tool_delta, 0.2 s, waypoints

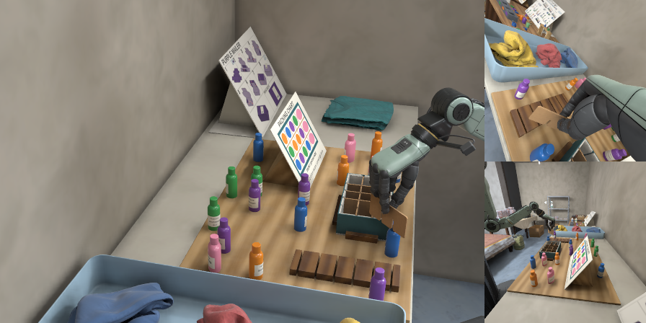R 332 741 1206, -8 100 -4, -95 -9 -30, 0, tips 19 46 148, 22 62 150, 8 52 77, -13 50 69. Base. Camera 908, 0 46 89, 100 0 0

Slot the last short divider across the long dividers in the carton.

R472496497500502476500t501512496i502488496m500501499r500501498 B500500500
